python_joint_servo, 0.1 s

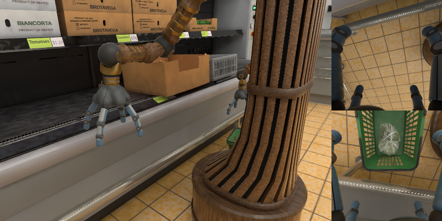R joints 102 56 -140 83 48 -52 -39, 281 -563 444, -10 -3 -99, 58 81 -8, 195, tips 0 -125 169, 125 0 169, 0 124 169, -124 0 170. L joints -13 45 111 116 -37 -93 11, 294 623 702, 6 5 -100, 51 -86 -1, 195, tips 0 110 179, 110 0 179, 0 -110 179, -110 0 179. Torso joints 331. Camera -405 1072 1052, 64 -69 -33, -74 -67 -3
right.servo_j([1.787, 0.980, -2.439, 1.454, 0.829, -0.903, -0.681])
right.gripper.move(0.195)
right.move_thumb(0.000, -0.125, 0.169)
right.move_index(0.125, 0.000, 0.169)
right.move_middle(0.000, 0.124, 0.169)
right.move_ring(-0.124, 0.000, 0.170)
left.servo_j([-0.226, 0.788, 1.937, 2.020, -0.648, -1.620, 0.200])
left.gripper.move(0.195)
left.move_thumb(0.000, 0.110, 0.179)
left.move_index(0.110, 0.000, 0.179)
left.move_middle(0.000, -0.110, 0.179)
left.move_ring(-0.110, 0.000, 0.179)
torso.move(0.331)

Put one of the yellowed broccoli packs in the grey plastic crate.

right.servo_j([1.792, 1.056, -2.404, 1.589, 0.863, -0.983, -0.652])
right.move_middle(0.000, 0.125, 0.169)
right.move_ring(-0.125, 0.000, 0.169)
